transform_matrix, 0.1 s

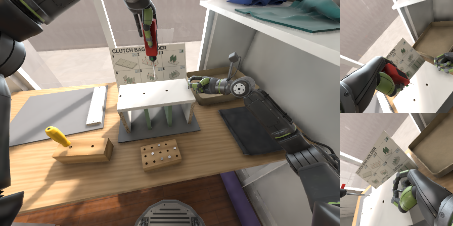R 583 -78 195, 5 98 -20, 91 -13 -39, 0, tips 18 36 106, 24 50 107, 7 46 63, -10 43 56, -22 42 51. L 593 66 373, -1 -3 -100, -99 15 0, 36, tips 19 -22 124, 21 -73 126, 4 -72 125, -13 -66 122, -27 -68 109. Base. Head 0 47. Camera 103 -1 526, 68 0 -74, 0 -100 0
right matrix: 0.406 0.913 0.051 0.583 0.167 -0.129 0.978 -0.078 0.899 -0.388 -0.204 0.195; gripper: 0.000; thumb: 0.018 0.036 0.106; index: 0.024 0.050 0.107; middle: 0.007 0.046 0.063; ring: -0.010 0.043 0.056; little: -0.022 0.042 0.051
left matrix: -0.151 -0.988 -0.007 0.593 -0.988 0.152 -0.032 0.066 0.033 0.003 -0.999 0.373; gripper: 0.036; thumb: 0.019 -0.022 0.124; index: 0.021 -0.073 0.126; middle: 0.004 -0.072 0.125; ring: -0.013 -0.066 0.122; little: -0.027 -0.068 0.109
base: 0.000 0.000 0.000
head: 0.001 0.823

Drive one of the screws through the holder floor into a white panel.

right matrix: 0.406 0.912 0.052 0.583 0.166 -0.129 0.978 -0.078 0.899 -0.388 -0.204 0.195; thumb: 0.019 0.041 0.104; index: 0.021 0.044 0.103; middle: 0.007 0.046 0.062; little: -0.022 0.042 0.050
left matrix: -0.151 -0.988 -0.007 0.593 -0.988 0.152 -0.032 0.066 0.033 0.002 -0.999 0.374; gripper: 0.021; thumb: 0.020 -0.055 0.112; index: 0.020 -0.054 0.121; middle: 0.004 -0.061 0.122; ring: -0.012 -0.062 0.121
head: -0.001 0.822
